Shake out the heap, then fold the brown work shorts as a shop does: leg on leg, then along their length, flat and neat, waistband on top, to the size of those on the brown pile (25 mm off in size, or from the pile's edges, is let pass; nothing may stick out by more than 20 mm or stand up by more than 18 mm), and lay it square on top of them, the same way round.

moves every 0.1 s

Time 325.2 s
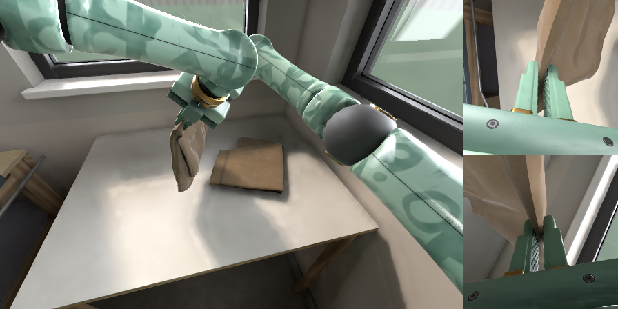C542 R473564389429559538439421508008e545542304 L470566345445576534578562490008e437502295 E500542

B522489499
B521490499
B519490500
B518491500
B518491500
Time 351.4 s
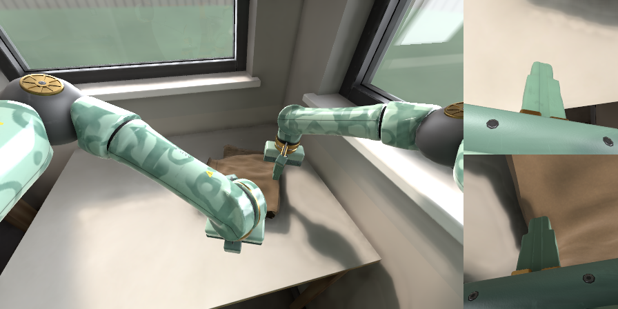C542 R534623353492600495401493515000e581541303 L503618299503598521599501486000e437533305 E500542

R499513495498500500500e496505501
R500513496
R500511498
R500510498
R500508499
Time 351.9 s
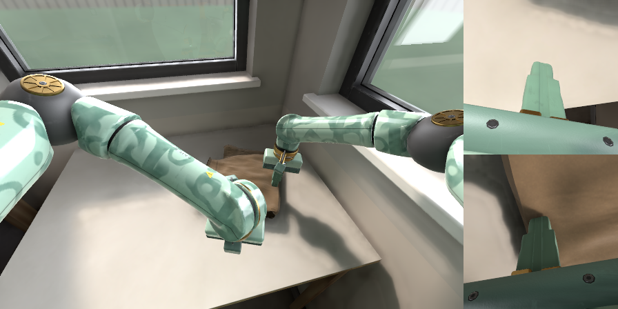C542 R534629351492599493401493515000e579544303 L503618298502598521599501486000e437533305 E500542

R500508500
R500505500
hold
R500501499
R500499500
R500488506502500500500
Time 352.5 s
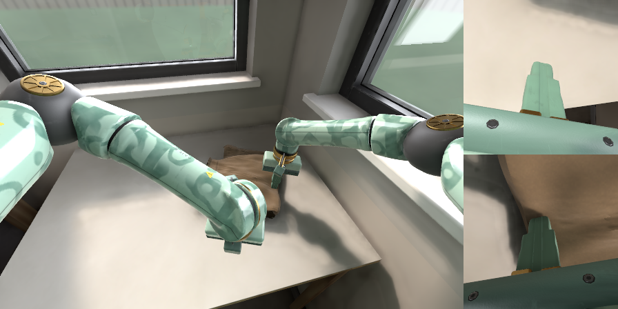C542 R534631351492599493401493515000e579546303 L503618298503598521599501486000e437533305 E500542

R500475512505500499500
R500468515506500499500
R500467515506501499500e500479500
R501468515507501499500e501478499
R500470514506500499500e501482498
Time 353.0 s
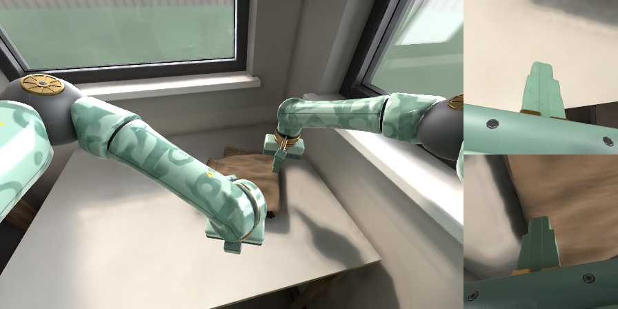C542 R534616359493600503401493515000e580537303 L503618298502598521599501486000e437533305 E500542

R500481509504500500500e500488499
R500493503e501496499
hold
hold
B500500501
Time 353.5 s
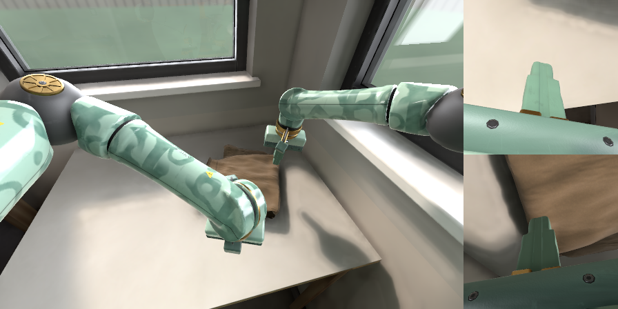C542 R534611361493600507401492515000e580534302 L503618298502598521599501486000e437533305 E500542

B500503508
B499507522
B499513538
R497499499500500499500 B498517552
B497521564
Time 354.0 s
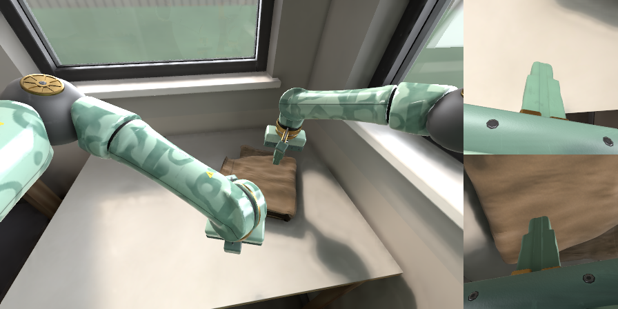C542 R534611361493600507401492515000e580534302 L503618298502598521599501486000e437533305 E500542

B497523570
L500499499 B497524573
B497523571
B497521565
B498519556
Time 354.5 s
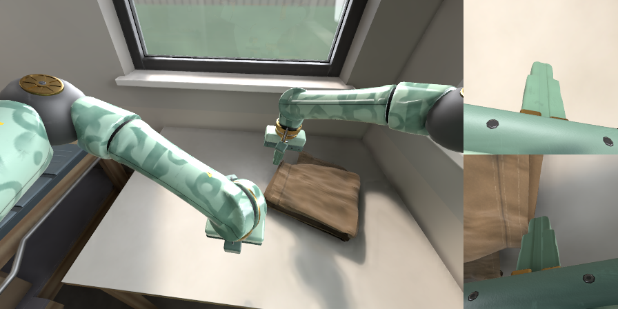C542 R534611361494600506401493515000e580534302 L503618299503598521599500486000e437533305 E500542

B498514543
B499509529
B499504513
hold
hold
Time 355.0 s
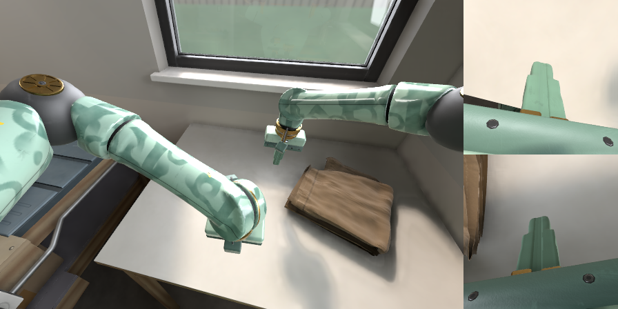C542 R534611361494600507401493515000e580534302 L503618299503598521599500486000e437533305 E500542

hold
hold
R516500504503503499510 L489495501499507502510
R534501509505505498509 L480491502498513504516
R542501511506506497500 L475488503498516505500
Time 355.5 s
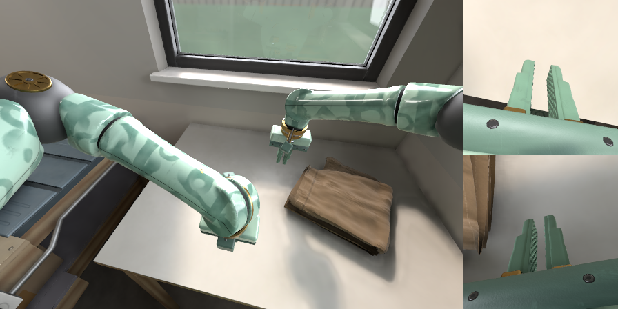C542 R541611363495599510402494518010e584534301 L499616299502598520597503477016e433531305 E500542

R541501511507507497500e519497493 L474488503498517506507
R540500511507507497503e518497493 L474489504498517506500
R541500511507507497507e518498492 L474489503498516506506
R542501511507506497500e517501493 L474489503498516506500
R541500511507506497503e516500492 L475488504498516505507
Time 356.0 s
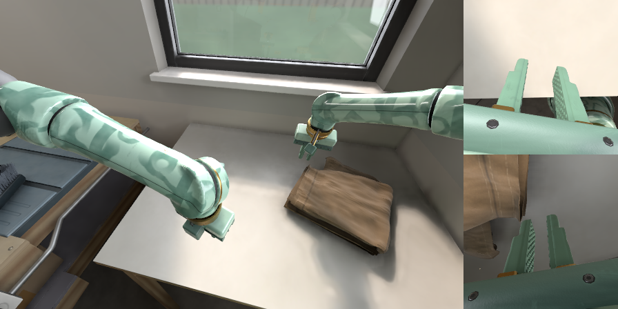C542 R562612369502597523405496529015e594533297 L485610302498599517585511448029e419527302 E500542

R541500510506507497500 L475489503498516505500
R540500511506507497503 L474489503498516506507
R541500511507507496500 L474489504498516506500
R541500511507506496503 L475489504498516506507
R541500510507506497500 L475489504498516506500
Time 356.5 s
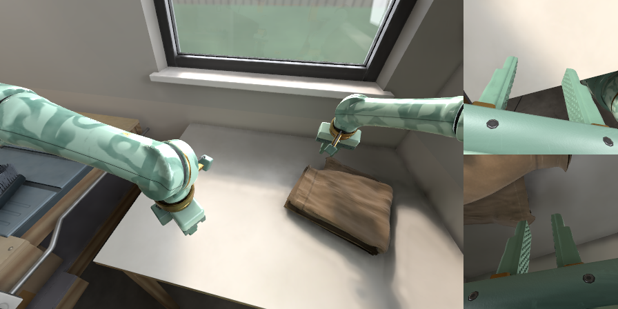C542 R584612375511594533408497540024e601535293 L472604304494599515565515425050e406524297 E500542

R539501510506506497500 L476489503498516505500
R525500506504504498500 L485493502498510503500
R509499502 L494497501
L499500500500500501500
hold
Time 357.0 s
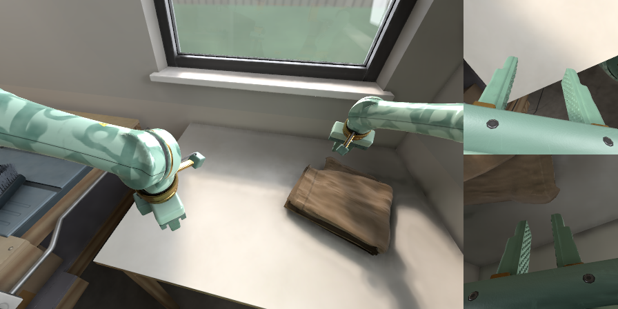C542 R595613378516591537411497545024e604537292 L465601305491599514552517416050e400523293 E500542

hold
hold
hold
R499499500
hold
R499499499
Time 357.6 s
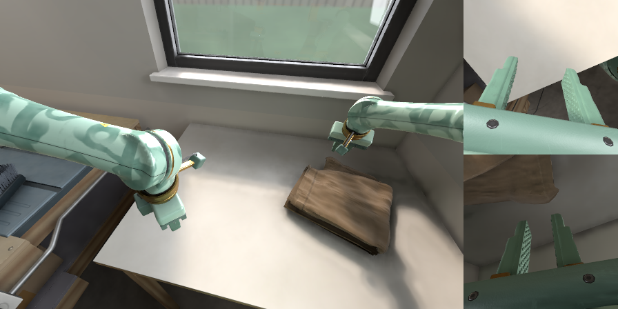C542 R594613378516591537411497545024e603537292 L465602305491599514552517416050e400523294 E500542

hold
hold
R502509501499501501500
R503518502497502502500
R504522502496503502500
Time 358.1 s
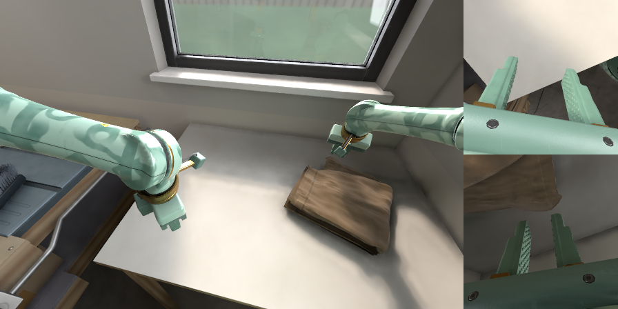C542 R595617379515593535412496547024e602540293 L465602305491599514552517416050e400523294 E500542

R504520502496503502500
R503517501
R501513500 L500499499
R501510500
R500510500
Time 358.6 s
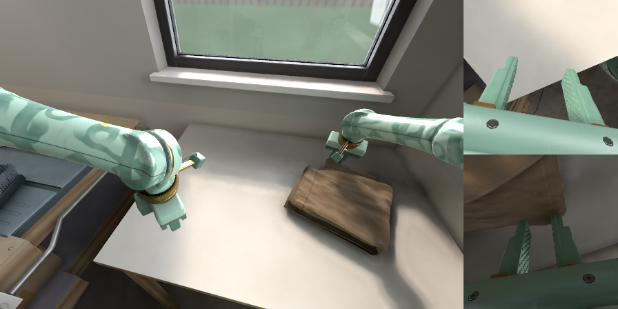C542 R596625379514594532413496549024e598546295 L465601305491599514552517416050e400523294 E500542

R500510500
R500510500
R501509500
R501508501
R501509500
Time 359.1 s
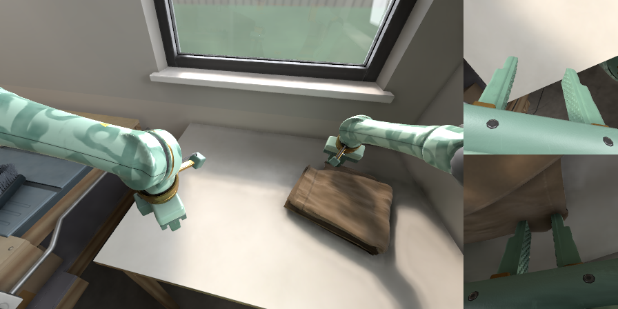C542 R596630380514594532413496549024e596550296 L465601305491599514552517416050e400523294 E500542

R501509500
R501509500
R500509500
R500508500
hold
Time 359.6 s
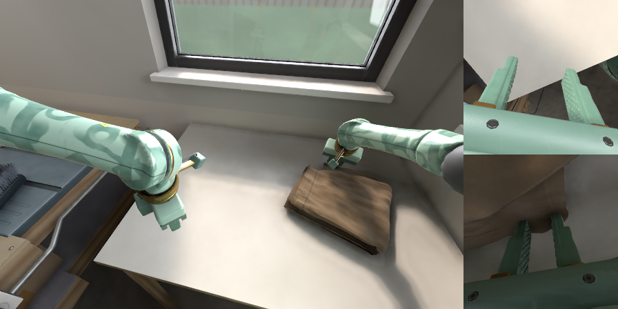C542 R596633380514594532413496549024e595553297 L465601305491599514552517416050e401523294 E500542

hold
R500503499
R500496499500499500500
R500488499e506488498
R500482499500498501500e507484498
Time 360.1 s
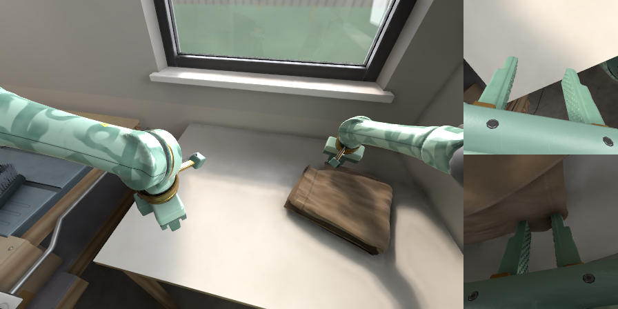C542 R596630380514594532412497548024e596550296 L465601305491599514552517416050e400523293 E500542

R499478498
R499478497500498500500
R499480495499498500500
R498486484496495502500
R496494471493492503500
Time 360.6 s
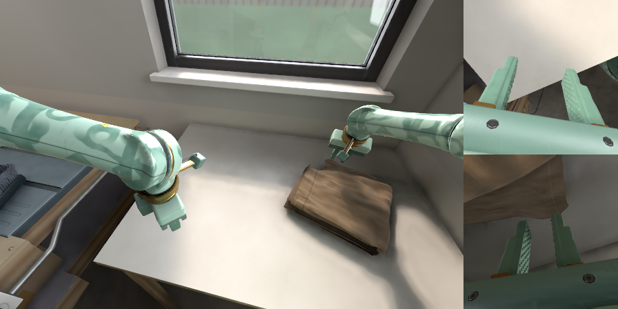C542 R596621375510595530409497542024e602543293 L465602305491599514552517416050e400523293 E500542

R495498463491491504500
R495499464491491504500
R496504476494493503500
R498511489e503500497
R499514496499498500500e498504502
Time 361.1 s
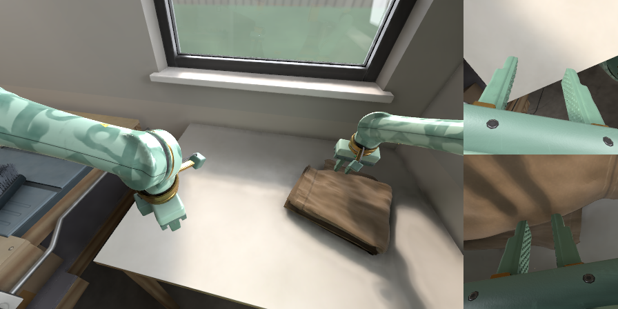C542 R594624363504598521405497532024e610541287 L465602305491599514552517416050e400523294 E500542

R499514498
R499512499
R500511499
R500510499
R500510499
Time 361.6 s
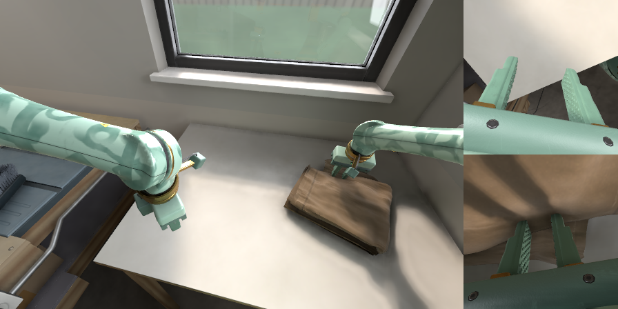C542 R594630363504598521405497531024e609544288 L465602305491599514552517416050e400523294 E500542

R500507500
hold
R501502499
R501500499
R501492499
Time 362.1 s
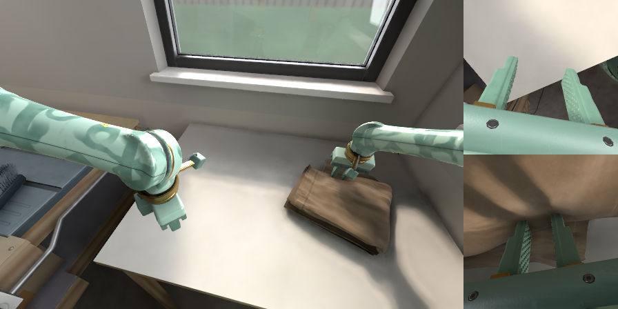C542 R594630363504598521405497531024e609545288 L465602305491599514552517416050e400523294 E500542

R502483499
R502477500
R504477499
R515485495e509491492
R528494490500501500500e514496487
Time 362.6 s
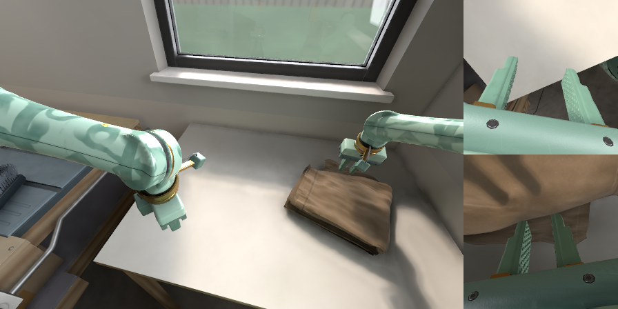C542 R598621361504598521405497531024e612540285 L465602305491599514552517416050e400523294 E500542

R536499489e516500483
R535501489500501500500e514502485
R522505492
R509510496
R503512499
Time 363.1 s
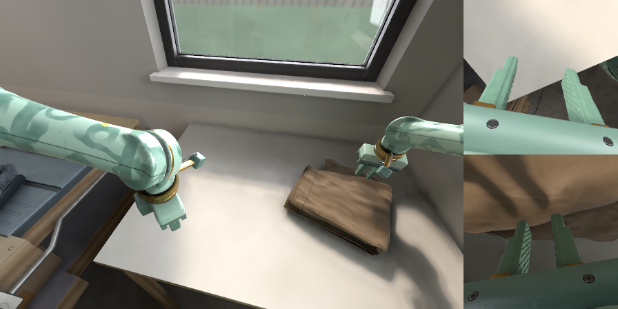C542 R610624358504598521405497532024e617541280 L465601305491599514552517416050e400523294 E500542

R502512500
R501512499
R500511499
R499510500
R499509500
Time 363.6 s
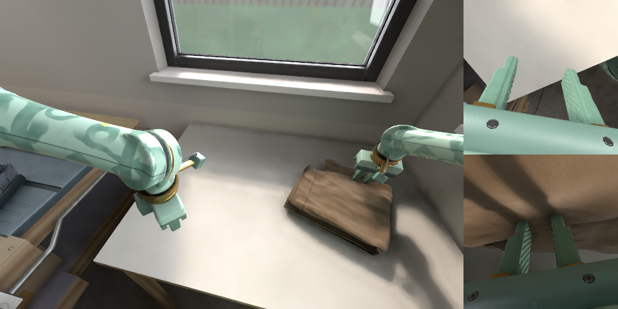C542 R610629358504598521406497533024e616545281 L465601305491599514552517416050e400523294 E500542

R500506499
hold
hold
R500500500
R499489501501501500500
R497476502502501500500
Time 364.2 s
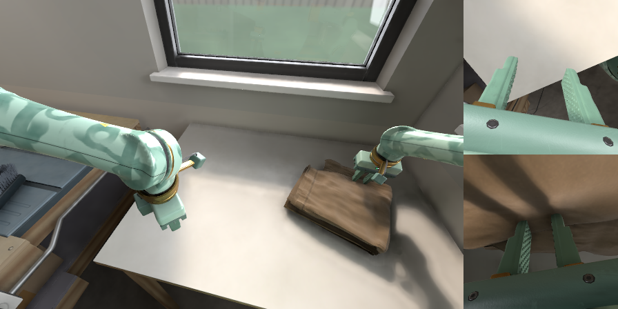C542 R610629358504598522406497533024e616544280 L465601305491599514552517416050e400523294 E500542

R496469502502501499500e505482494
R495468503502502499500e503482496
R490469509504504499500e499484501
R485472516506505498500e494485506
R482473521507506497500
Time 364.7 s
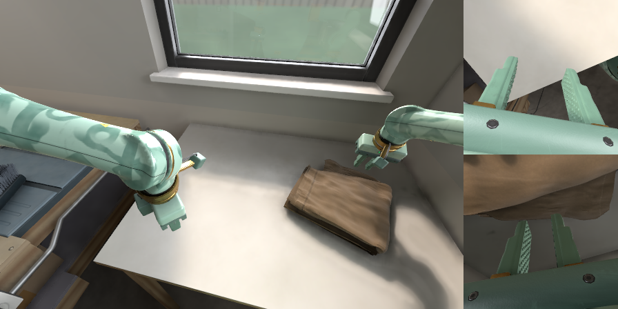C542 R606613362507596528407496538024e617536280 L465602305491599514552517416050e400523294 E500542

R483475520506506497500
R489483512
R496493504
hold
R501500499501500500500
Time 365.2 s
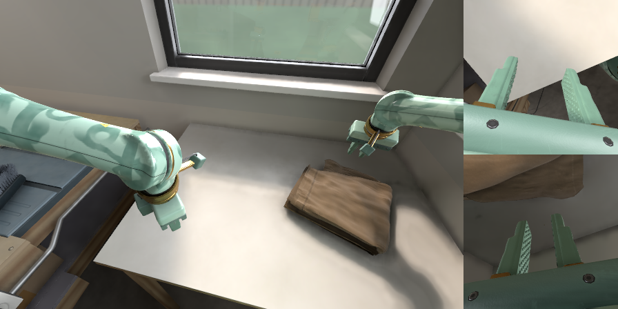C542 R601606368512594532409497542024e614533283 L465602305491599514552517416050e400523294 E500542

hold
hold
R492494489498502501517 L500500500500500500512
R485489479497503502534 L500500500500500500524
R481486474497504502500
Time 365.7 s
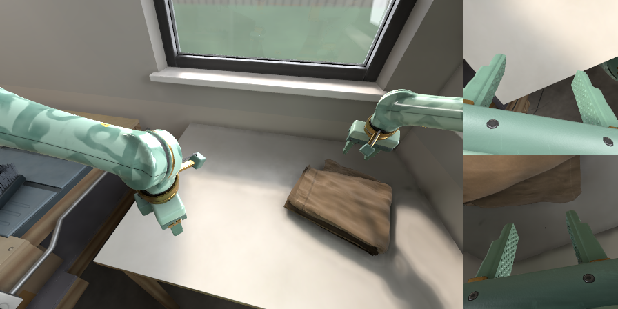C542 R599604363511594531411496544058e615531280 L465602306491599514552517416074e400523294 E500542

R480487473496504502518e508494490 L500499499500500500512
R480487473496504502500e508497490 L500499499
R481487474496503502517e506493491 L500500500500500500512
R481486473496503502500
R480486473496504503517 L500499499501500500512
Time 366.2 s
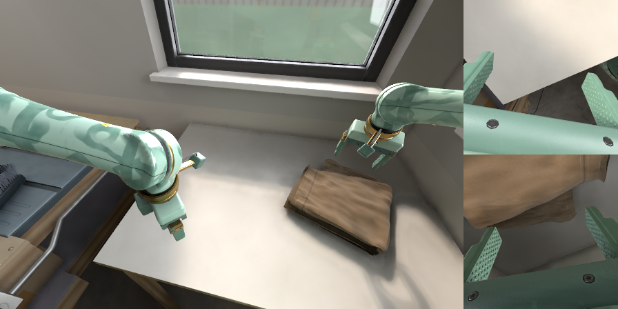C542 R589598350510596524414496550093e619527275 L465602306491599514552517416098e400523294 E500542

R480486473496504502500
R482487475496503502500 L500500499500500500500
R489492484497502501500 L500500500
hold
hold
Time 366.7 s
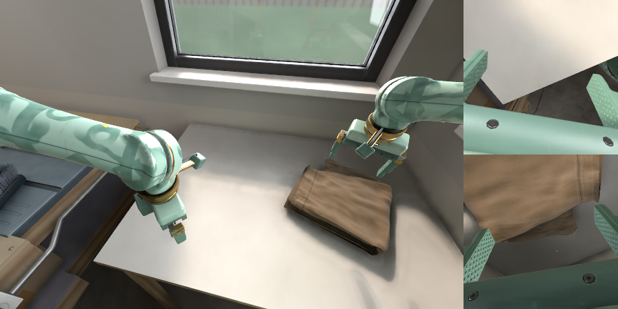C542 R582593340509598519416497555110e620524273 L465602305491599514552517416110e400523294 E500542

hold
hold
R499499499
B497500500
B488500500
B474500500
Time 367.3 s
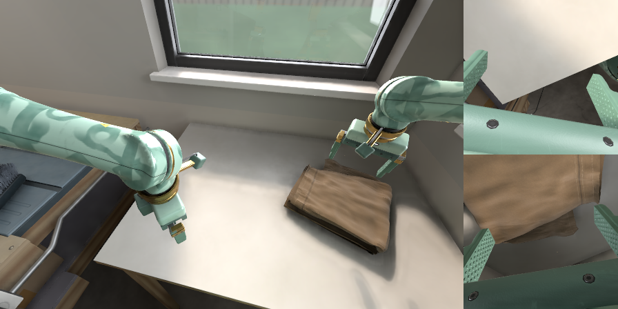C542 R582593340509598519416497555110e620523272 L465602305491599514552517416110e400523292 E500542

B461500500
B450500500
B442500500
B437500500
B435500499
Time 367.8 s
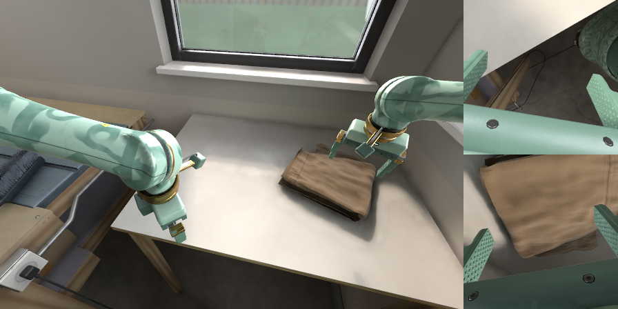C542 R582593340509598519416497555110e620524273 L465602305491599514552517416110e400523293 E500542

B436500499
B441500500
B449500500
B459500500
B472500500
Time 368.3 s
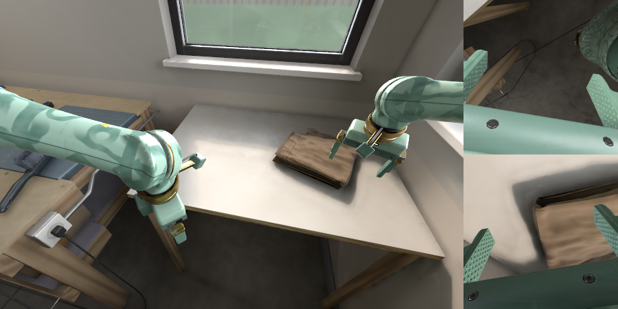C542 R582593340509598519416497555110e620524273 L465601306491599515552517416110e400523294 E500542

B486500500
hold
hold
hold
hold
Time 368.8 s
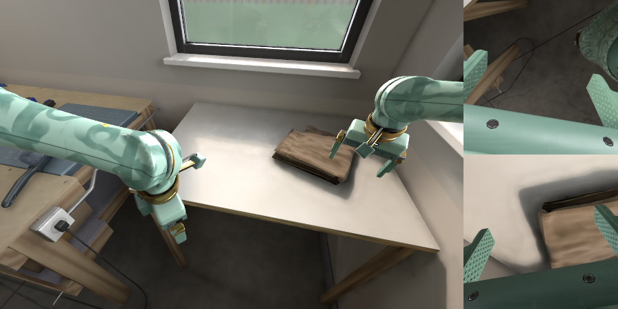C542 R582593340509598519416497555110e620523272 L465602305491599514552517416110e400523293 E500542

hold
hold
hold
hold
hold
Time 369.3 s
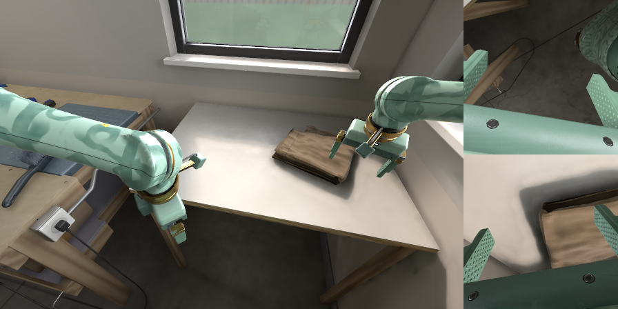C542 R582593340509598519416497555110e620524273 L465602305491599514552517416110e400523294 E500542

hold
hold
hold
hold
hold
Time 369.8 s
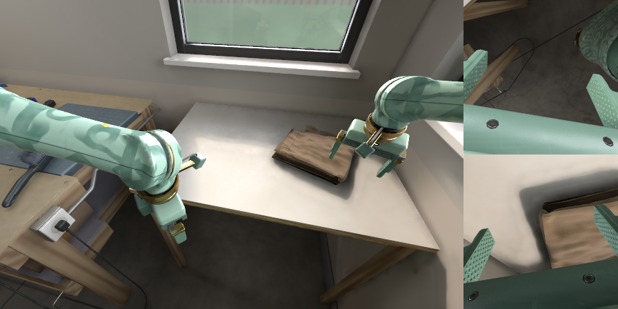C542 R582593340509598519416497555110e620524273 L465602305491599514552517416110e400523294 E500542

hold
hold
hold
hold
hold
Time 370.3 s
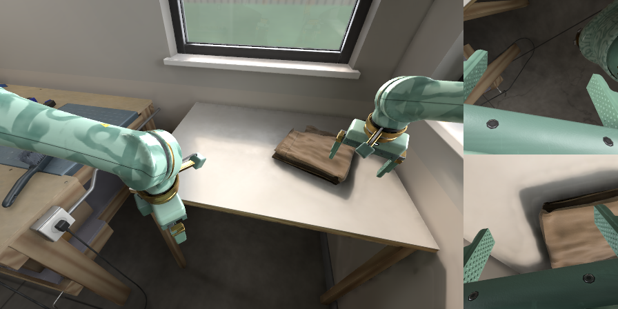C542 R582593340509598519416497555110e620524273 L465602305491599514552517416110e400523294 E500542

done
